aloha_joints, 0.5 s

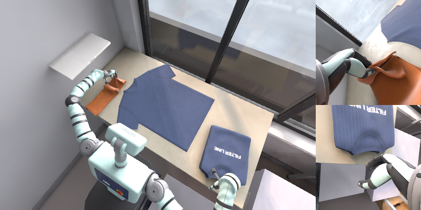R joints -57 80 94 115 158 -141 104, 272 -502 131, -50 34 -80, 55 -59 -59, 43, tips 13 12 104, 18 67 105, 3 67 105. L joints -53 130 50 63 158 -35 -23, 666 508 61, 18 -3 -98, -97 13 -18, 1, tips 14 -30 104, 18 -44 106, 5 -43 104. Torso joints 89. Base. Camera 140 -255 1151, 38 25 -89, 50 -87 -3
[-0.924, 2.270, 0.879, 1.095, 2.750, -0.610, -0.408, 0.01, 0.014, -0.030, 0.104, 0.018, -0.044, 0.106, 0.005, -0.043, 0.104, -0.997, 1.389, 1.642, 2.006, 2.754, -2.462, 1.809, 0.53, 0.013, 0.012, 0.104, 0.018, 0.067, 0.105, 0.003, 0.067, 0.105, 0.089, 0.000, 0.000, 0.000]

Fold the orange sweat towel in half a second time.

[-0.776, 2.110, 0.800, 1.311, 2.562, -0.573, -0.320, 0.00, 0.019, -0.069, 0.081, 0.015, -0.017, 0.089, 0.004, -0.031, 0.097, -0.998, 1.389, 1.642, 2.006, 2.755, -2.462, 1.809, 0.52, 0.013, 0.012, 0.104, 0.018, 0.067, 0.105, 0.003, 0.067, 0.105, 0.089, 0.000, 0.000, 0.000]
